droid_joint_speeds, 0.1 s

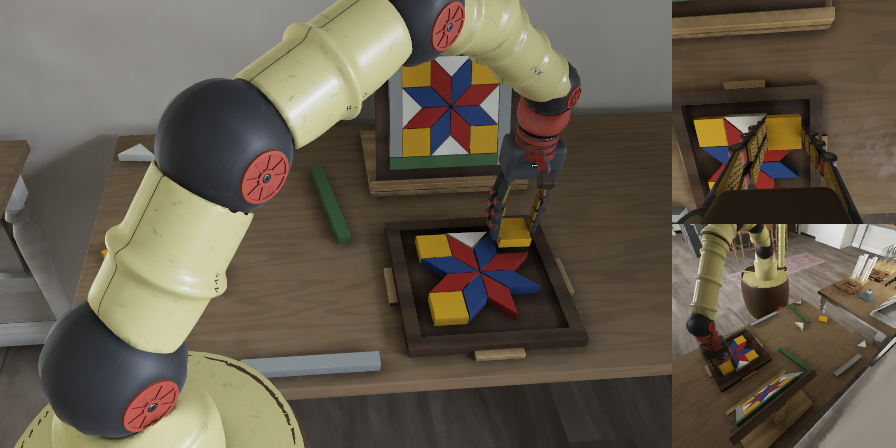R joints 51 41 25 64 0 50 -50, 480 -557 75, 0 1 -100, -2 -100 -1, 54. Torso joints 237. Base. Camera -317 -177 870, 72 -6 -70, -8 -100 0

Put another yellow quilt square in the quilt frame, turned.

[0.02, 0.07, -0.04, -0.07, 0.03, 0.07, -0.04, 0.63, 0.000, 0.000, 0.000, 0.00]
